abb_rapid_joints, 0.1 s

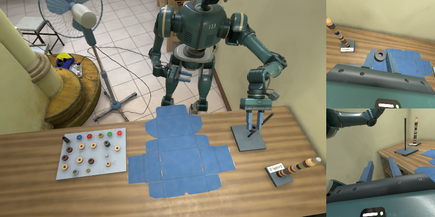R joints -12 13 -8 128 -87 70 -65, 303 -17 162, 11 99 1, 99 -11 1, 42. L joints 84 38 -62 82 44 -80 -132, 683 265 322, 75 14 -65, 19 -98 1, 32. Torso joints 382. Base. Camera 1073 -65 967, -54 -8 -84, -17 99 1
T_ROB_R: MoveAbsJ [-11.8,13.2,-8.1,128.2,-86.6,69.5,-65.0], vmax, fine, tool0;
T_ROB_R: g_MoveTo 41.9;
T_ROB_L: MoveAbsJ [84.3,37.7,-62.4,81.9,44.0,-79.5,-132.2], vmax, fine, tool0;
T_ROB_L: g_MoveTo 31.7;
Set_torso [381.7];
Set_base [0.0,0.0,0.0];

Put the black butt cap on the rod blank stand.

T_ROB_R: MoveAbsJ [-11.8,13.3,-7.9,128.0,-86.4,69.6,-65.1], vmax, fine, tool0;
T_ROB_L: MoveAbsJ [84.5,37.3,-62.5,81.5,43.9,-79.7,-132.2], vmax, fine, tool0;
T_ROB_L: g_MoveTo 21.8;
Set_base [-20.0,8.6,3.7];
